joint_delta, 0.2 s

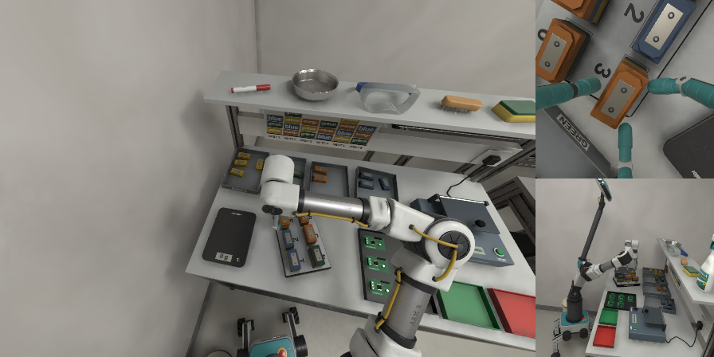R joints 149 34 -101 108 124 -97 -20, 571 -114 87, 0 -10 -100, -3 99 -10, 53, tips 0 -34 199, 28 17 199, -28 17 199. Torso joints 142. Base. Camera 312 -17 738, 56 -9 -82, -16 -99 0

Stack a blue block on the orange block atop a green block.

R507500505495504492499501t500500500i501499501m500500500 B500500500
